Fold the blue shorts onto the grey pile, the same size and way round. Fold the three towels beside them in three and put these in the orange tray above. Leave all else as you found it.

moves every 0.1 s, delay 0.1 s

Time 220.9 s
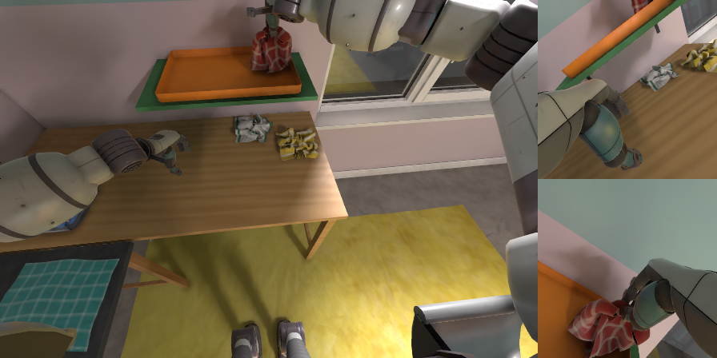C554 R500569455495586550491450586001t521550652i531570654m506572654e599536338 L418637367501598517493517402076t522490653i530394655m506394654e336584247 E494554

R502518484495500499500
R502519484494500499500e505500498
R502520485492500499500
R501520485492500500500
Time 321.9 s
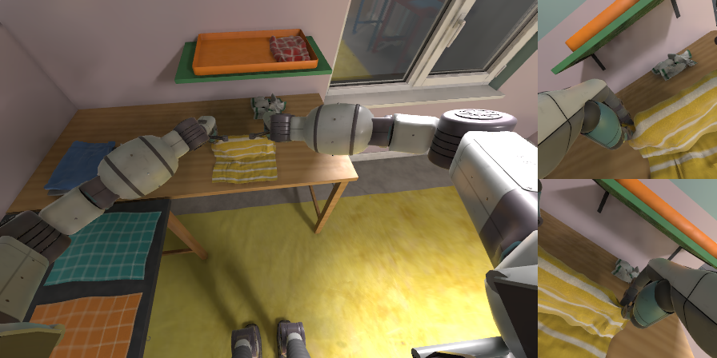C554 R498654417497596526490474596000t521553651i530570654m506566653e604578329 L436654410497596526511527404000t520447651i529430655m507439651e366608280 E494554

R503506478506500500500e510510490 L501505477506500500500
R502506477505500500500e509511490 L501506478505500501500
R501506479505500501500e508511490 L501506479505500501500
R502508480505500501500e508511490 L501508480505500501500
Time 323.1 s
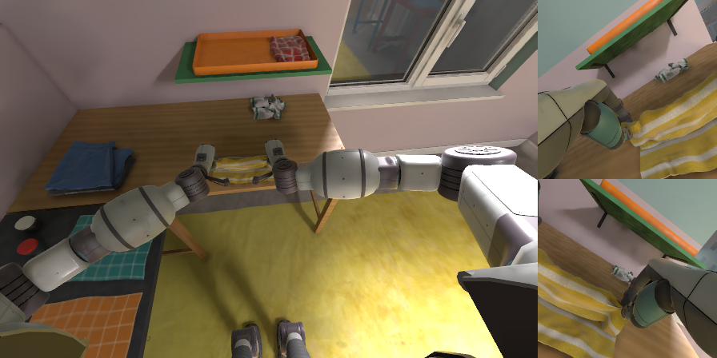C554 R499665393495587548490451587000t521553651i530570654m506566653e611593317 L437665386494587549509549413000t520447651i529430655m507438651e361618255 E494554

R501517484504500500500e499512493 L501516486504500500500
R501515487504500500500e499509495 L500515487504500500500
R501514489503500500500 L500514489503500501500
R501512491502500500500 L500512492502500501500
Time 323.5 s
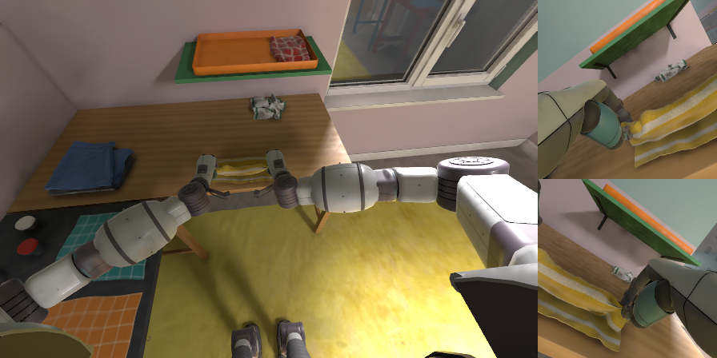C554 R500671387494584553491446584000t521553651i530570654m506566653e611598314 L437671381494584554509554416000t520447651i529430655m507438651e361622248 E494554

R500508494502500500500 L500508494502500500500
R500504497 L500505497
hold
hold
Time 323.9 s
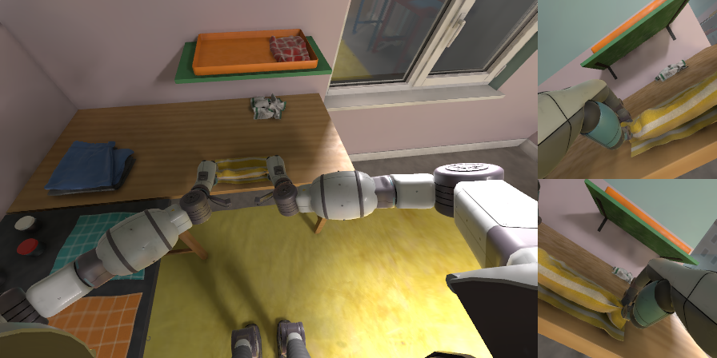C554 R500674384494583556491444582000t521553651i530570654m506566653e611601312 L437674378494583556509556418000t520447651i529430655m507438651e362624245 E494554

hold
R500501500
L500499500
R500500500
hold
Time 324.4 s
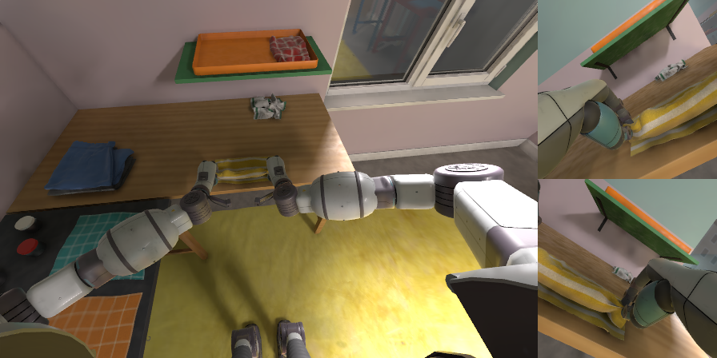C554 R500675384494583556491444582000t521553651i530570654m506566653e611601312 L438675378494583556509556418000t520447651i529430655m507438651e362624245 E494554

L500499500
hold
hold
hold
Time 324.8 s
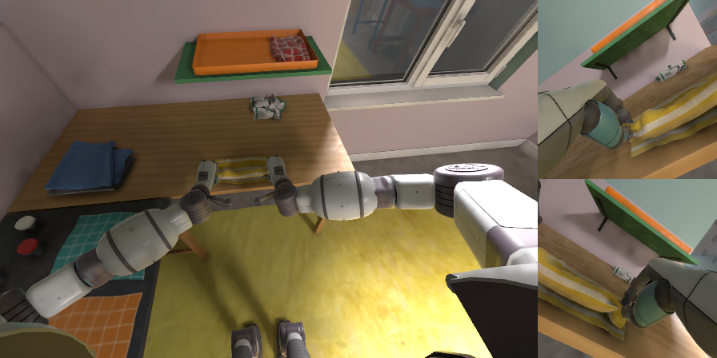C554 R500675384494583556491444582000t521553651i530570654m506566652e611601312 L438674378494583556509556418000t520447651i529430655m507438651e362624245 E494554

R500500499 L500501499
R500501498 L500502499e499498501
R500502496 L500503497e498498500
R500503496 L499502497
R500504494501500500500 L500505494500500500500
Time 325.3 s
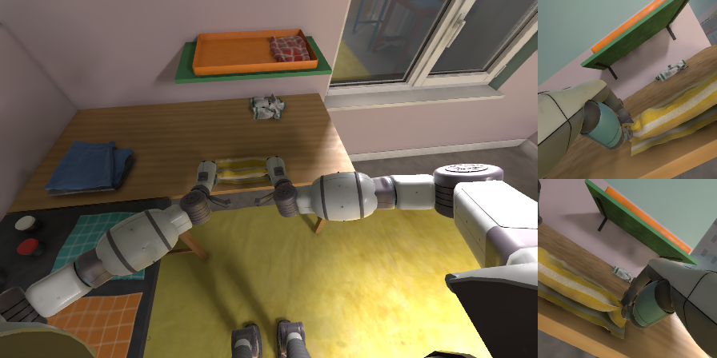C554 R500675383494583556491444582000t521553651i530570654m506566652e611601312 L437675378494583556509556418000t520447651i529430655m507438651e362624245 E494554

R500504494 L500504495
R500504493 L500505494501500501500
R501505494 L500504495
R501505495 L500505495
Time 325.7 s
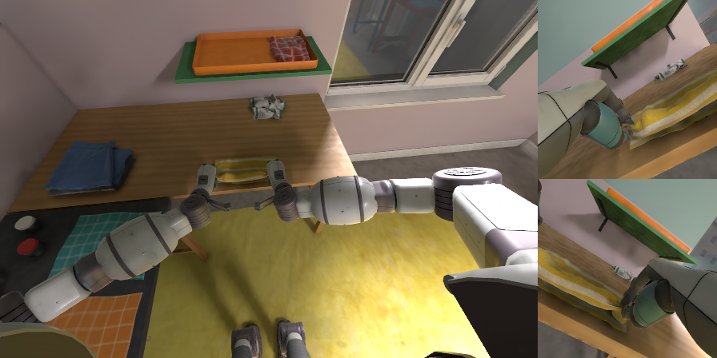C554 R500677381494582557491443582000t521553651i530570654m506566653e611603310 L437677375493582557508557418000t520446651i529430655m507438651e362624244 E494554

R501505495501501501500 L500505495
R500505496e499502500 L500505495
R500505496500500500500 L500505496
R500503498 L500504497
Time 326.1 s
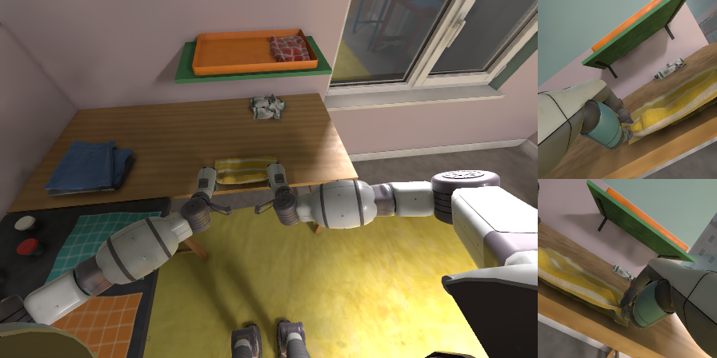C554 R501679379494582557492442581000t521553651i530570654m506566653e611604309 L437679373493582557508557418000t520446651i529430655m507438651e362625242 E494554

R500503498
R500502498 L500501499
hold
hold
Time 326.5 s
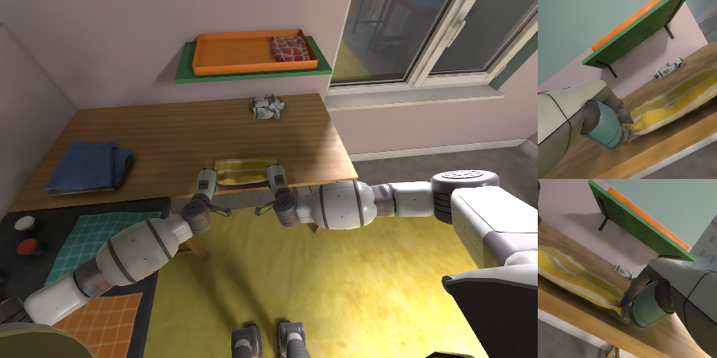C554 R501680378494582557491443582000t521553651i530570654m506566653e611605309 L437680373493582557508557418000t520446651i529430655m507438651e362625241 E494554

hold
hold
hold
R500499500
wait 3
Lt505477490i500521491
R501499499t503517493i499485494m500496498 L500499499t504484494i500517494m500499500
Rt501501499i500497498m500504501 L500498498500500499500t502500499i500505498m499493502
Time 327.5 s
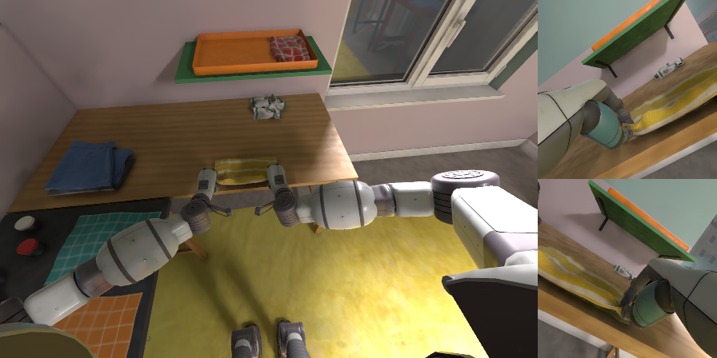C554 R501679378494582557491443582000t521553651i530570654m506566653e611604309 L437680373493582557508557418000t520446651i529430655m507438651e362625241 E494554

R501499498t500494502i500501500m500505502 L501498498t501507502i499501500m499492503
R500499498t500489502i500505500m500509502 L501499498t501512502i500496500m499489503
R500499498i500503501m500504501 L500499498i500497500
R500499499t500492500i500505500m500505500 L500498498t500507501i500495500m500494501
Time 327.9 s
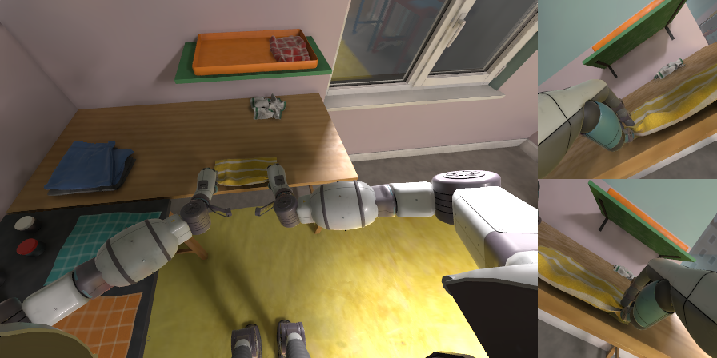C554 R501679377494582557491443582003t521547653i530571654m506571654e612604309 L438679372494582557509557418003t521453653i530430655m506429654e362625240 E494554

R500499499t500493500i500506500m500506500 Lt500506500i500494500m500494500
Rt500494500i500506500m500506500 Lt500506500i500493500m500495500
Rm500504500 Lt500504500
Li500498500
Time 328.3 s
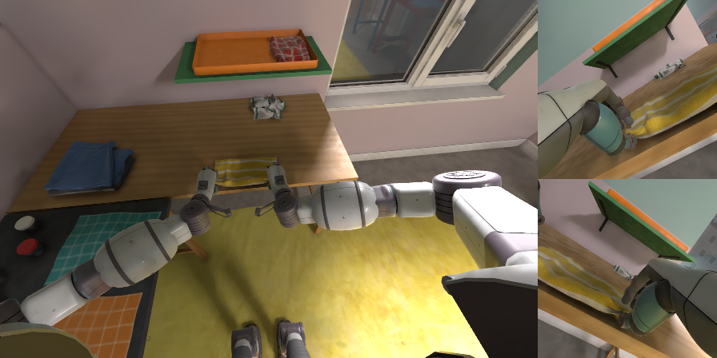C554 R501679377494582557491443581018t521538653i530577654m506577654e612604309 L438678371494582557509557418018t521461653i530423655m505422655e361625240 E494554

hold
hold
R501496498499499500500 L500496498
R501492496497498500500 L500492496499500500500
R502487495496497500500 L500487495497500499500
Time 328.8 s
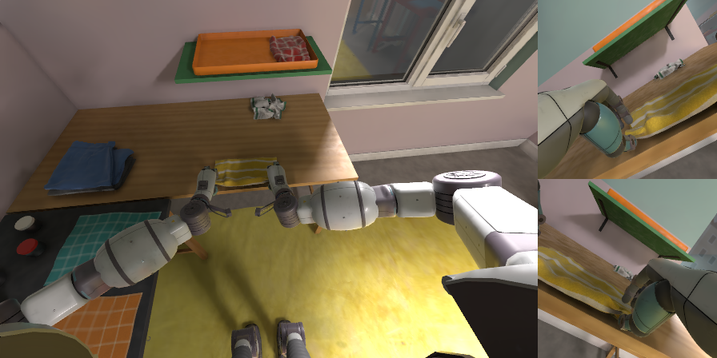C554 R501678376494582557491443582023t521536653i530580655m506580654e612604309 L438678371494582557509557418024t521464653i530420655m505420655e361625240 E494554

R502485495494496499500 L499485495496500499500e490488505
R502482497493495499500 L498482495495500500500
R501480498492493498500t500498500i500502500m500502500e514474506 L498481496494500500500
R501481500491491498500t500497500i500503500m500503500e514470507 L498482497493501499500
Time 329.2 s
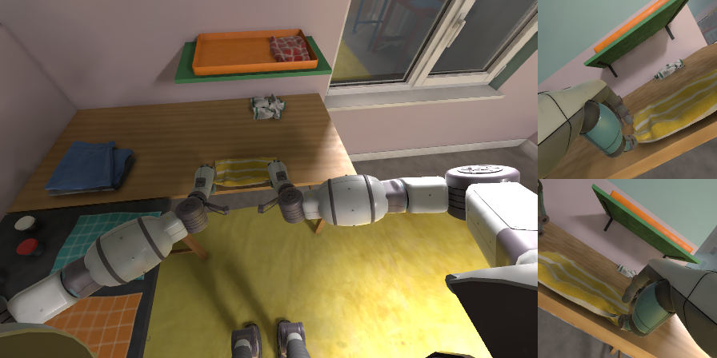C554 R501673375492586550486449585023t521536653i530580655m506580654e617598309 L437672369495585553510553416024t521464653i530420655m505420655e358621241 E494554

R502481502491489497500t500499500i500501500m500501500e514467508 L497481500493500499500
R502483504491488497500t501497500i500503500m500503500 L496482501493500499500
R502484505491488496500t501499500i500502500m500501500 L496482501493500499500
R502483507490488497500t500495500i500505500m500505500 L495482503493500499500
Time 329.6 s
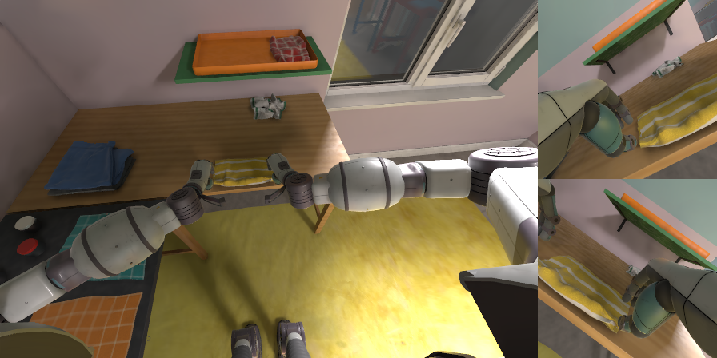C554 R502666375489592538472460587028t521533653i530582655m506583654e622587312 L436665368496589545510545411024t521464653i530420655m505420655e354615244 E494554

R502484508490488497500t500499500i500501500m500501500 L495483504493500500500
R502487509491489497500t500496500i500504500m500504500 L494486505493500500500
R501489509493491497500t500499500i500501500m500501500 L495488506494500499500
R501491509494493498500t500496500i500504500m500504500 L496490506495500499500
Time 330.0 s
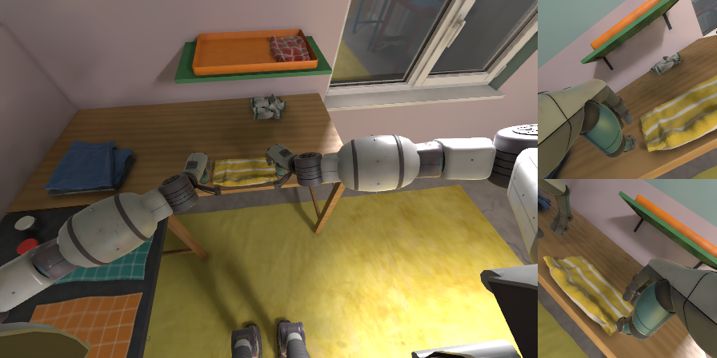C554 R503660377489596525457473586035t521530653i530586655m506586654e625574315 L434659369496593536510536407024t521464653i530420655m505420655e351610248 E494554

R501494508496495499500 L497493504
R501497504497497500500t500497500 L499496502498500500500
hold
hold
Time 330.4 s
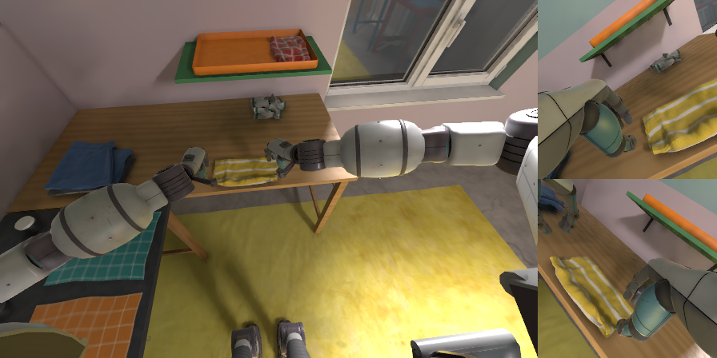C554 R503658379489598518450479584043t521527653i530590655m506590654e626568317 L433656370497595531510532406024t521464653i530420655m505420655e350608251 E494554

hold
R499501502500497499500e497493504 L499500500
R498501504500494498500t500499500i500501500m500501500 L498499500
R497500507499491498500 L496497500499500500500
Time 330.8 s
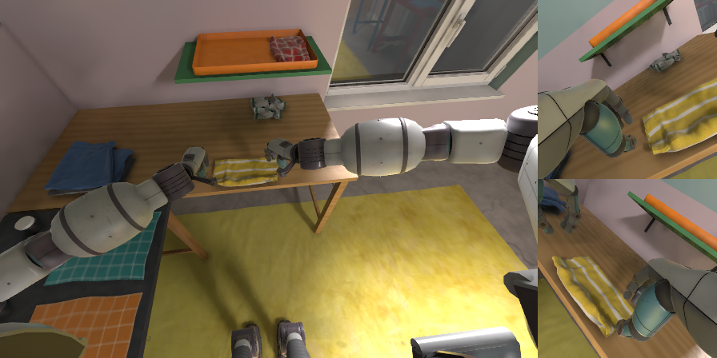C554 R503658380489598518447479582043t521526653i530590655m506590654e625567318 L433656371497595531510531406024t521464653i530420655m505420655e350608251 E494554

R495502508498489498500i500501500m500501500 L495497499498500500500
R495503509497487498500t500499500i500501500m500501500 L495495500498500500500
R495503510497485497500t500498500i500501500m500501500 L495494500498500500500
R495504511497484497500i500501500m500501500 L494494499498500500500e494490502
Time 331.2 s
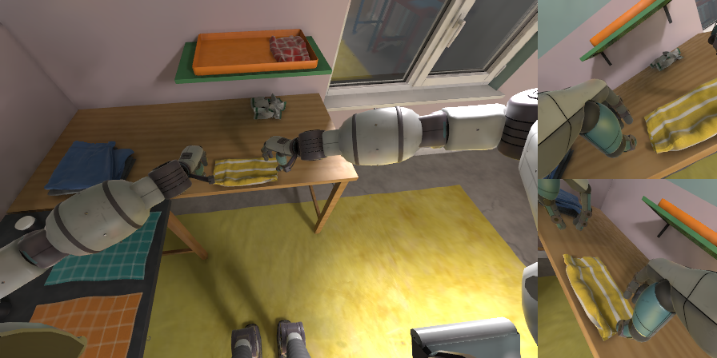C554 R501659383490599513434483574046t521525653i530591655m506591654e622561322 L431654370497596529510529405024t521464653i530420655m505420655e349606251 E494554

R494504511497483497500i500501500m500501500 L494494499498500500500
R494506510497483497500t501499500i500501500m500502500 L494494499498500499500
R494505510497483497500t501499500i500501500 L494494499498500499500
R495506509497484497500t500498500i500502500m500502500 L493494500498500500500
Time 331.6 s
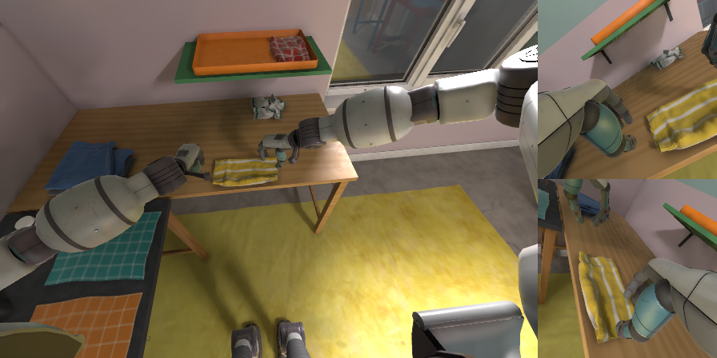C554 R499661386491599508418488556049t521524653i530593655m506593655e613547330 L429652370497596527511527404024t521464653i530420655m505420655e347603252 E494554

R496504510498485497500m500501500 L494494500498500500500
R497503509499488497500e445457520 L495495500498500500500
R498502506499491498500e463476512 L497496499
R499504502498493498500e480492506 L498497499499500500500
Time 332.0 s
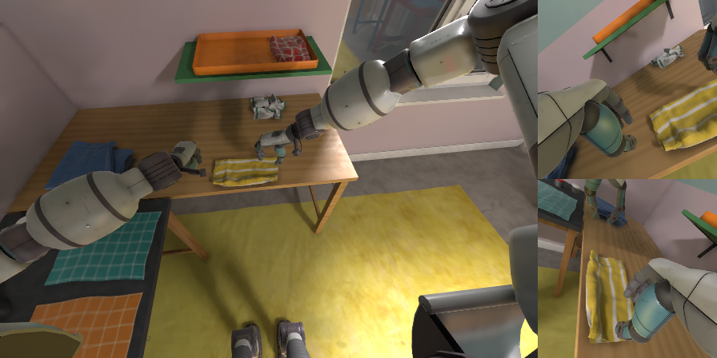C554 R497662390493600504409492540052t521522653i530594655m506594655e592527340 L427650370497597524510524404024t521464653i530420655m505420655e346600252 E494554

R499503502499493498500e489500504 L499497499499500500500
R498503503499492498500 L498496500499500500500
R495507504499489498500e487506505 L496497499498500499500
R493508507500486498500 L493494500498500499500
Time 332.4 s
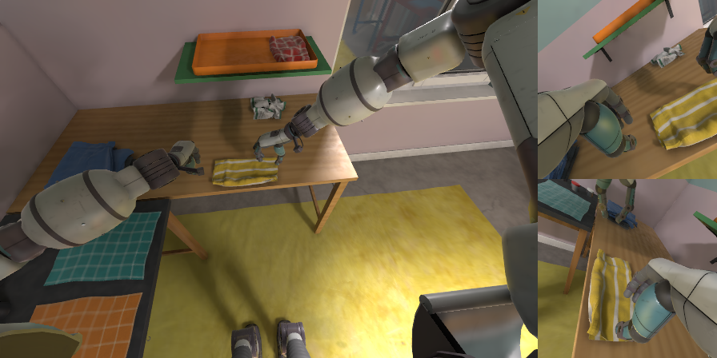C554 R496664390495600502405495530052t521522653i530594655m506594655e585525342 L426649369497597523510523403024t521464653i530420655m505420655e345599252 E494554

R492510507500484497500 L493494500497500500500
R494511506499483497500e479513507 L494494500497500500500
R495512505499483498500e484518506 L494493500
R497514504499485498500e490522504 L493493499498500499500
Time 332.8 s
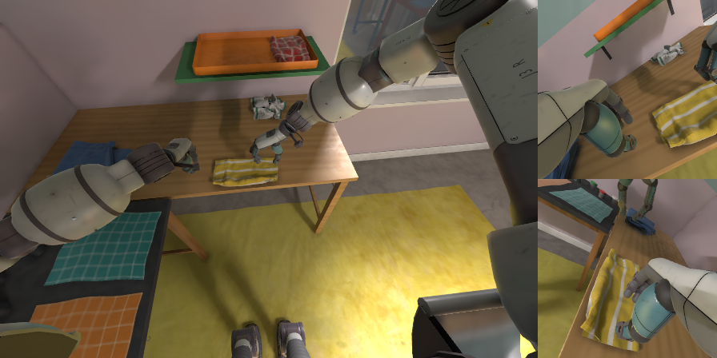C554 R494667393498600501401498511052t521522653i530594655m506594655e578529344 L424647369498598520510520403024t521464653i530420655m505420655e344597252 E494554

R497517501500490499500e495523502 L495494499
R499517501500495499500e500522500 L496495499499500500500
R500516500e503520499 L496497499
R501513499500499500500e504516500 L497498499
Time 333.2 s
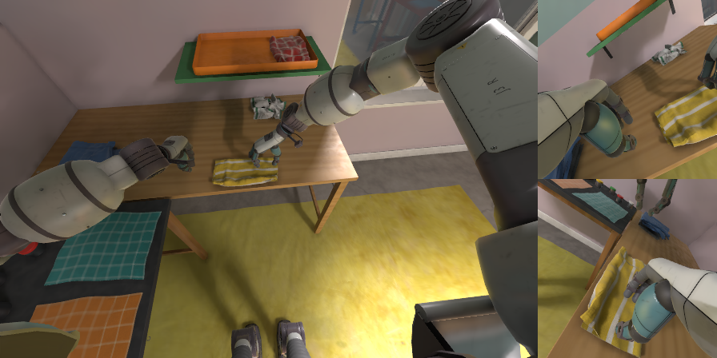C554 R493674394501600500400501495052t521522653i530594655m506594655e576538346 L421644369498598518511518402024t521464653i530420655m505420655e342594252 E494554

R500507500e503509500
hold
hold
hold
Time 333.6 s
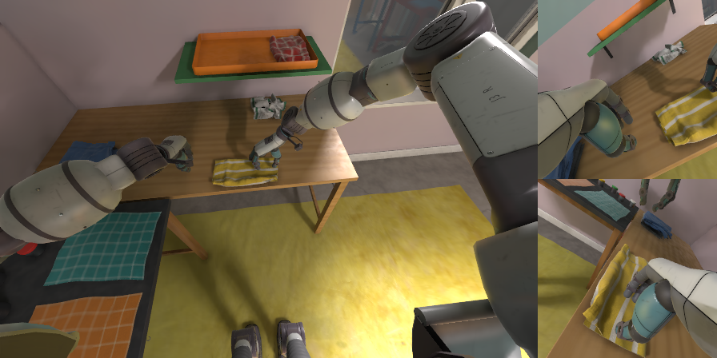C554 R493677393500600500400500494052t521522653i530594655m506594655e577543345 L421644368498598518511518402024t521464653i530420655m505420655e341593251 E494554

hold
hold
R500501500
R500507500
R500514500
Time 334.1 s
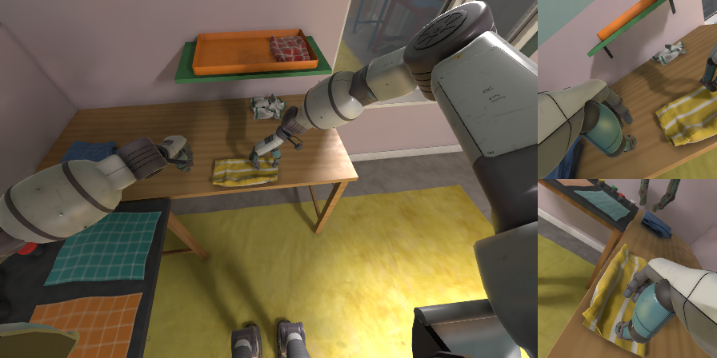C554 R493677394500600500400500494052t521522653i530594655m506594655e577543345 L421644368498598518511518402024t521464653i530420655m505420655e341593251 E494554

R500517500
R500516500
R500510501
R500507500
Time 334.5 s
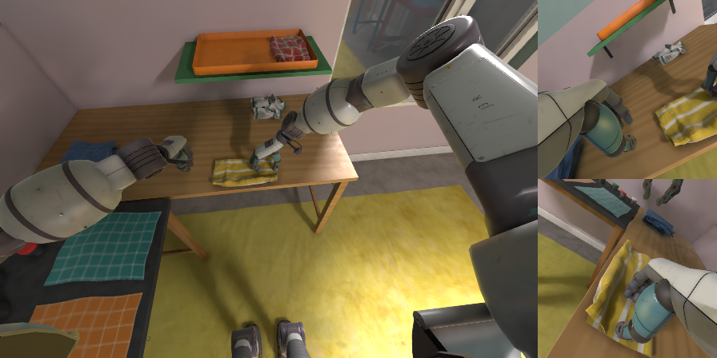C554 R494683394500600500400500494052t521522653i530594655m506594655e576548345 L421644368498598518511518402024t521464653i530420655m505420655e342593251 E494554

R500506499
hold
hold
R501504500 L500500502
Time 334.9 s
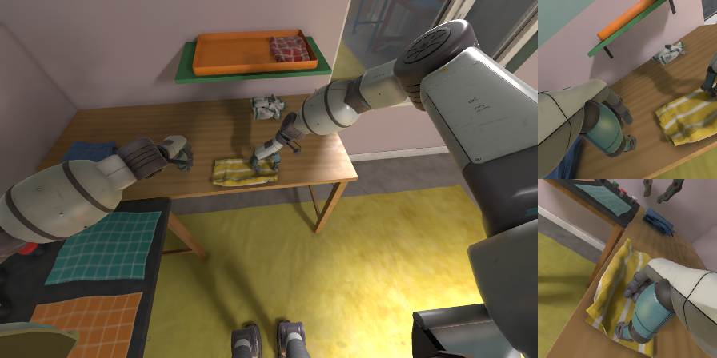C554 R493683394501600501400501495052t521521653i530594655m506594654e575548346 L421644368498598518511518402024t521464653i530420655m505420655e341594252 E494554

hold
Rt501501501m500501501
hold
Rm500502501
hold
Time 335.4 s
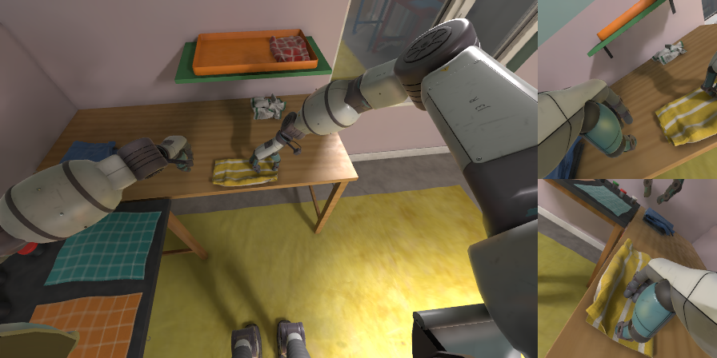C554 R493683394501600501400501494052t521522654i530594655m506594655e575548346 L421644368498598518511518402024t521464653i530420655m505420655e342594251 E494554

hold
Rt500503500i500497500m500498500
R500504499t500506499
Rt501513498i500492499m500496499
Rt501520496i500488498m500494499
Rt502520495i500487497m500493498
